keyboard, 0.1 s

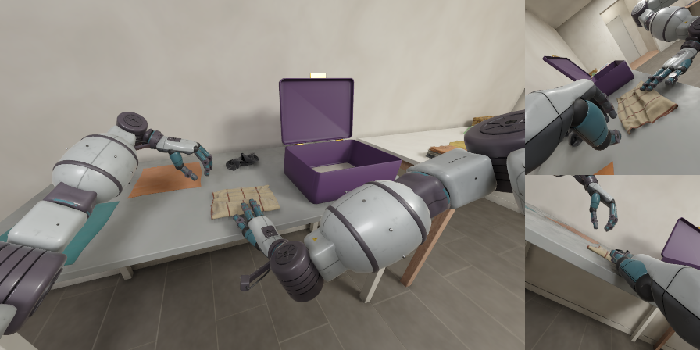R -27 470 432, -21 87 45, -22 -49 84, 35, tips 72 128 91, 38 177 119, 6 190 125. L -232 321 622, 34 94 8, -92 35 -20, 28, tips 21 -34 153, 29 -82 154, 6 -83 155. Base. Head -16 28. Camera 1215, 0 47 88, 100 0 0

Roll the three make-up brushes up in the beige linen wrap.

R> w1 x1
